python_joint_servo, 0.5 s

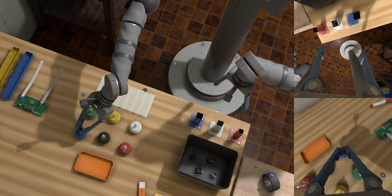R joints 77 12 -84 33 61 -57 -111, 879 -251 61, 66 -21 -72, -30 -95 0, 15. L joints 83 41 -78 113 131 -123 100, 472 158 150, 0 0 -100, -24 -97 0, 124. Camera 1110 132 1492, -31 -16 -94, -55 83 4
right.servo_j([1.345, 0.207, -1.469, 0.567, 1.069, -1.003, -1.937])
right.gripper.move(0.015)
left.servo_j([1.449, 0.714, -1.354, 1.966, 2.284, -2.151, 1.749])
left.gripper.move(0.124)

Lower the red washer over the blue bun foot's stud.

right.servo_j([1.339, 0.177, -1.470, 0.502, 1.061, -0.961, -1.970])
right.gripper.move(0.011)
left.servo_j([1.449, 0.715, -1.353, 1.966, 2.284, -2.150, 1.748])
